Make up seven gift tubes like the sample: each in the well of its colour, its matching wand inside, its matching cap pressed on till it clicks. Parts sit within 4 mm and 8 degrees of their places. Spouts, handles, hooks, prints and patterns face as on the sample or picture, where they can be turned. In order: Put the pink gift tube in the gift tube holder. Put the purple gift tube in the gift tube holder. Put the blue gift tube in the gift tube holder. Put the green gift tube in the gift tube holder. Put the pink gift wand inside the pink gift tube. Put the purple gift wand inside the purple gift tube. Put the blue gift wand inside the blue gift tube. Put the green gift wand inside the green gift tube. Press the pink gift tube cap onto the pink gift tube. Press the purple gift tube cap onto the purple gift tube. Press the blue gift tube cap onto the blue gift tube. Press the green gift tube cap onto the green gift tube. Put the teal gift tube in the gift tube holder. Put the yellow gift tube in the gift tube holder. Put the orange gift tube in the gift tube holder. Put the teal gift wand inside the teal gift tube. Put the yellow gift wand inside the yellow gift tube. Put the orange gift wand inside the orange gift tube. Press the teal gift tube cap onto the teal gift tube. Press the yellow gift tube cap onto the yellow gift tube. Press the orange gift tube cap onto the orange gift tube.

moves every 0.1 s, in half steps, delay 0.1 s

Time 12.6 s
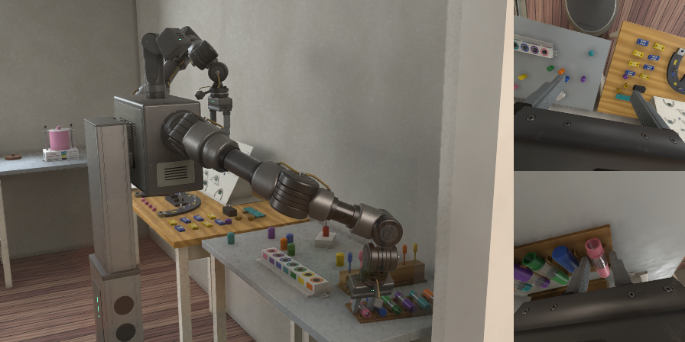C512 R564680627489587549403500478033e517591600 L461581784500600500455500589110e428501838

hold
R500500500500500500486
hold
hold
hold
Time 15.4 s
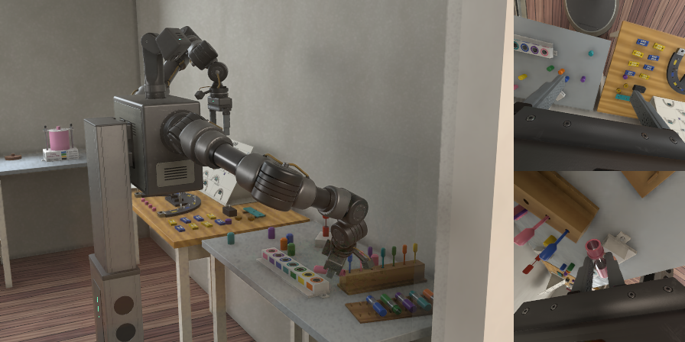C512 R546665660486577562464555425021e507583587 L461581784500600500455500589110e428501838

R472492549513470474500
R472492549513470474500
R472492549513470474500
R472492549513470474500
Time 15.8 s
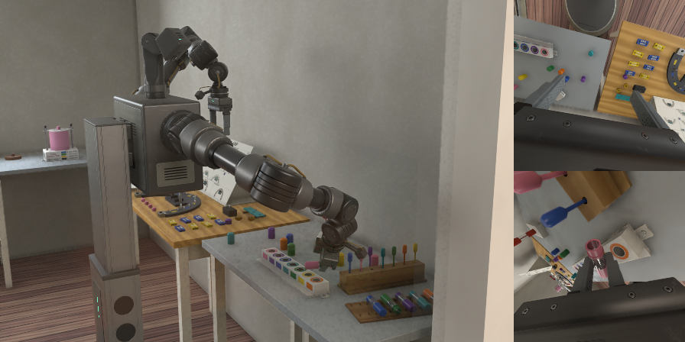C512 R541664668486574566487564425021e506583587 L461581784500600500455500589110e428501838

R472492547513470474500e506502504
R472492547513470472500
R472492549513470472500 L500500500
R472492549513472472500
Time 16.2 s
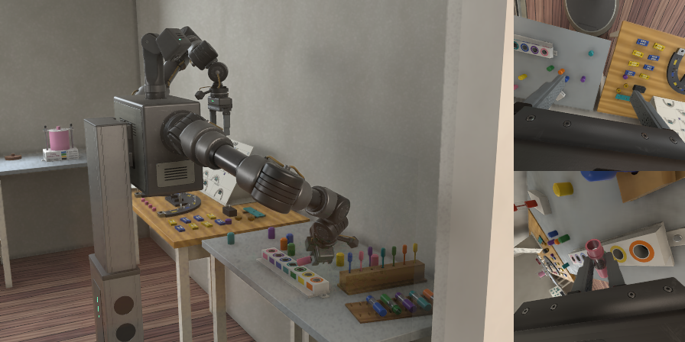C512 R535662677485571569514571431021e507584588 L461581784500600500455500589110e428501838

R472494549513472472500
R472494547513472472500
R472494547513472472500
R470494549513474470500
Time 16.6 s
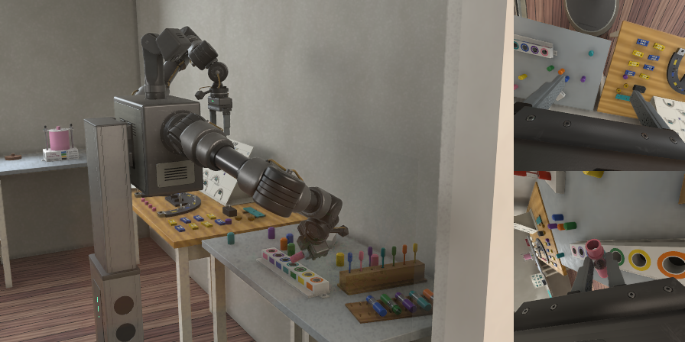C512 R529661688484567572543571444021e508588590 L461581784500600500455500589110e428501837

R472494549513474470500
R472494549513474470500
R472494549513474470500
R472496547513474470500
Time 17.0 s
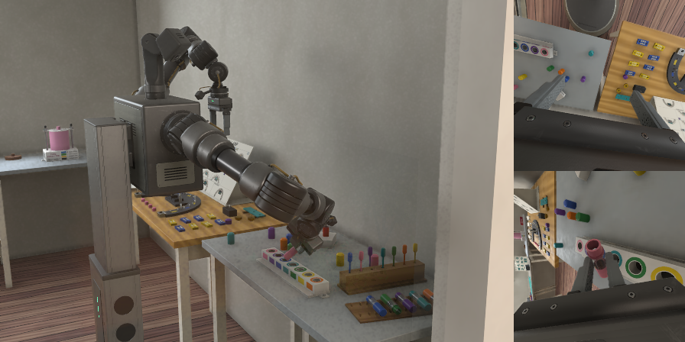C512 R524660698484564575566564460021e510592593 L461581784500600500455500589110e428501837

R472496549515474471500
R472496547513476470500
R472496547513476468500
R472496549513476468500
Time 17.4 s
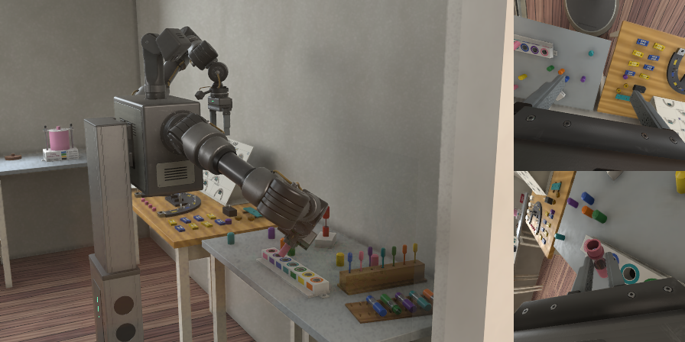C512 R519659706483560578581553476021e511596596 L461581784500600500455500589110e428501837

R472496549513476468500
R472498549513476468500
R472498547515478469500
R470498547515478469500
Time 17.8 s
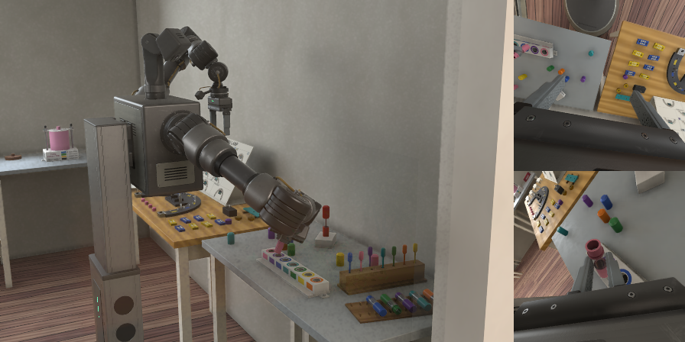C512 R514659715483557581593535495021e512602600 L461581784500600500455500589110e428501837

R472500547513478468500
R474502547513478466500
R476504545513480468500
R481506533511486476500
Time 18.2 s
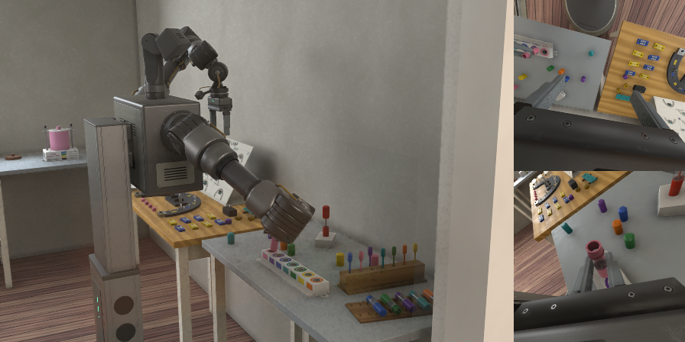C512 R507659726482552584598511514021e513611607 L461581784500600500455500589110e428501837

R487508520507490484500
R494506508
R498502502500498496500
R498500500
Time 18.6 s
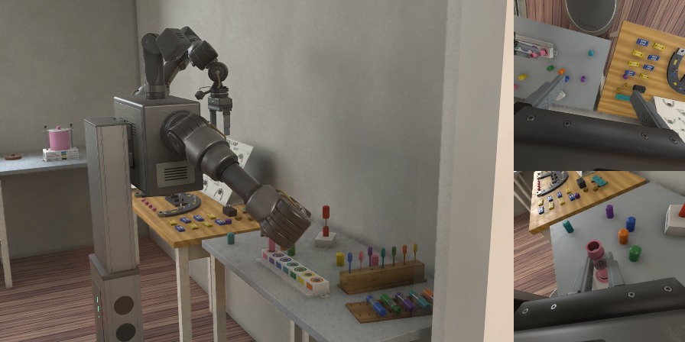C512 R505660730482550585598501520021e513613609 L461581784500600500455500589110e428501837

hold
hold
R500508500
R500518500
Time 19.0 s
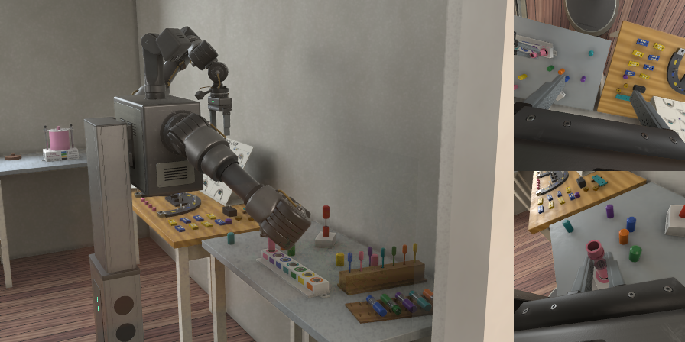C512 R505660730483550585598500520021e513613609 L461581784500600500455500589110e428501837

R498530500
R500538500
R500536500
R500528500
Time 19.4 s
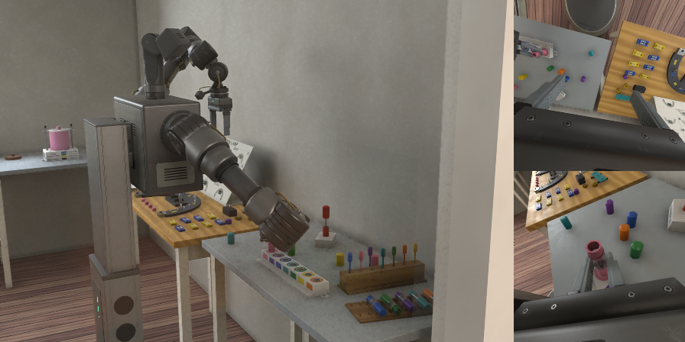C512 R505666730482550585598500520021e511616610 L461581784500600500455500589110e428501837

hold
R500506500
R500502500500500500500
hold
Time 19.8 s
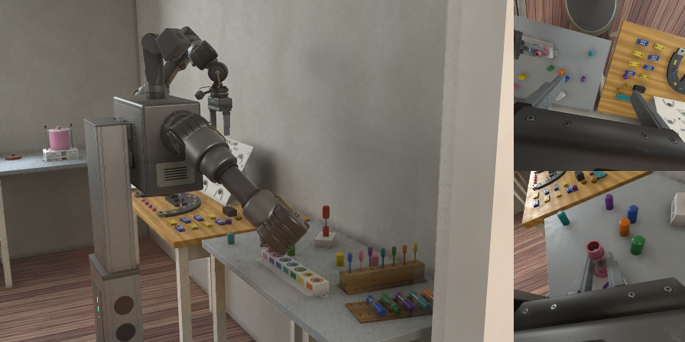C512 R505668730482550585598500520021e510617610 L461581784500600500455500589110e428501837

hold
R500502500500500500511
hold
hold
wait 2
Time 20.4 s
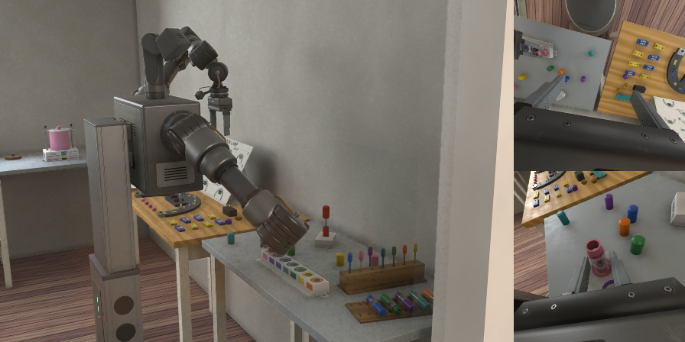C512 R505669730482550585598500520032e510617610 L461581784500600500455500589110e428501837

hold
R500490500
R500474500
R502460498496504504500
R504452496487510514500
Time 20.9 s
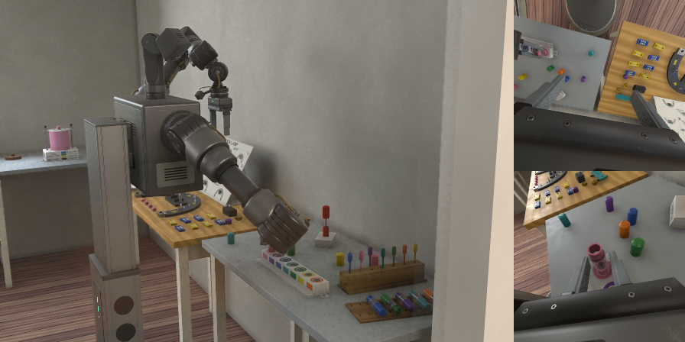C512 R505665729483551585598501520032e511615610 L461581784500600500455500589110e428501837

R506450492481514521500e532460503
R510452488477518525500
R517458485475520525500
R521462479475522525500
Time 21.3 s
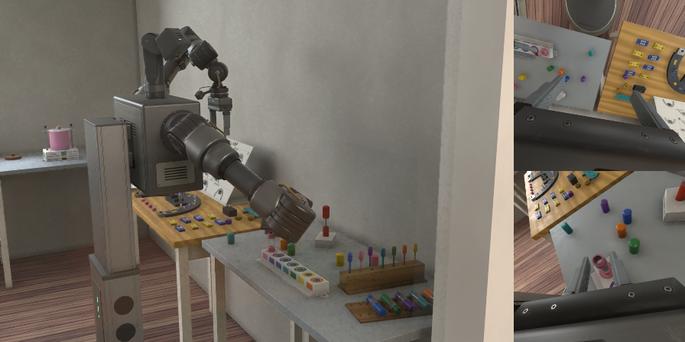C512 R506656728484558579598516509032e516610610 L461581784500600500455500589110e428501838

R525466473475524525500
R527470469477526525500
R531474469477526525500
R533476467475526523500
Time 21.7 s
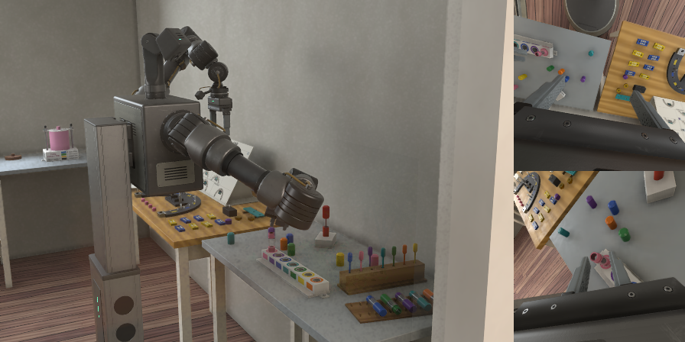C512 R512649722486569571593534486032e522599611 L461581784500600500455500589110e428501838

R535480465475526521500
R535482465475528521500
R535486465477530521500
R535486463477530519500
